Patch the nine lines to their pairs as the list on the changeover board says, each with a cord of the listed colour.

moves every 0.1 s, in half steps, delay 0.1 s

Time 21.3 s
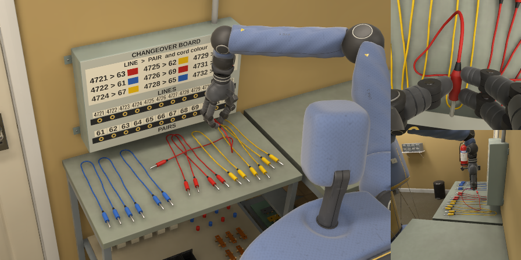C537 R526795655497600503414500448007t500485676i515515677m485514677e623688602

hold
hold
hold
hold
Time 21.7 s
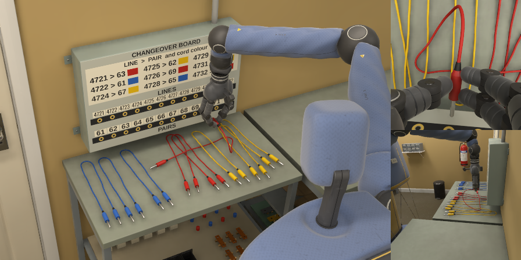C537 R526796656498600504413500451007t500485676i515515677m485514677e623688602

hold
R497498499
R497498497
hold
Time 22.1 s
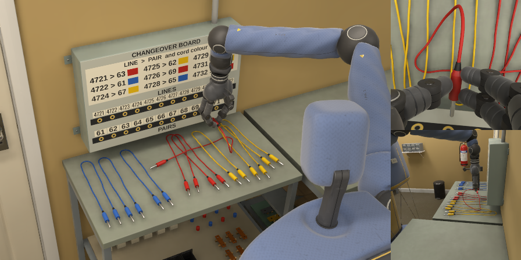C537 R525796656498600504413500450007t500485676i515515677m485514677e622688602

hold
hold
R497496503
R495496509
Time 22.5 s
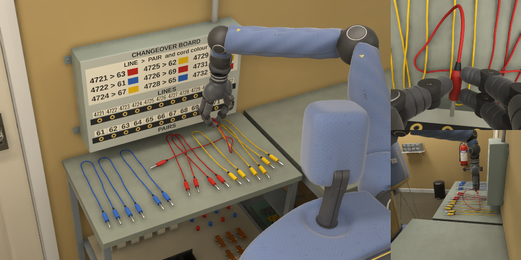C537 R525796657498600504413500450007t500485676i515515677m485514677e622688602

R496496510
R496496510
R494498511
R494498511500498500500
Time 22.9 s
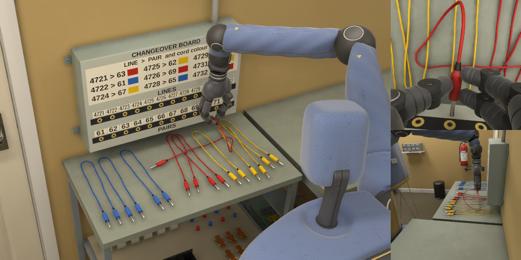C537 R524796660498600504413500450007t500485676i515515677m485514677e619689603

R494496511
R493496509
R493494509
R495494509
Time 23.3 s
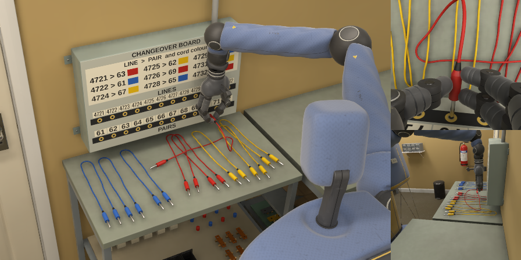C537 R523796663498600504414500450007t500485676i515515677m485514677e617689603

R495492509
R493492509
R491494510e476500499
R493496509
